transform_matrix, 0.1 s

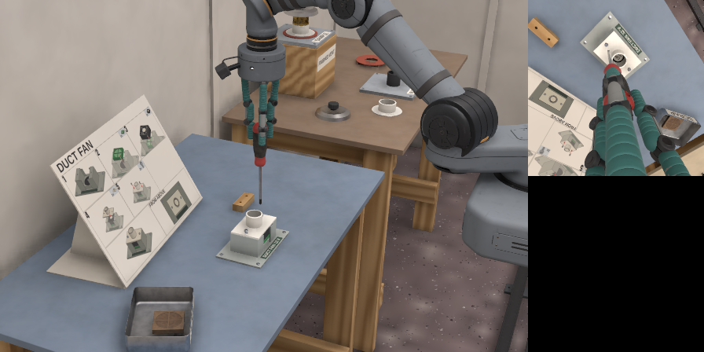R 640 -72 1087, 0 -1 -100, -100 -1 0, 31. Base. Camera 2 1384 1792, 35 -82 -45, -91 -40 2
matrix: 0.008 -1.000 0.000 0.640 -1.000 -0.008 -0.010 -0.072 0.010 0.001 -1.000 1.087; gripper: 0.031
base: 0.000 0.000 0.000

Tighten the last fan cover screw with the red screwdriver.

matrix: 0.436 -0.900 0.005 0.640 -0.900 -0.436 -0.008 -0.065 0.009 -0.001 -1.000 1.092; gripper: 0.000
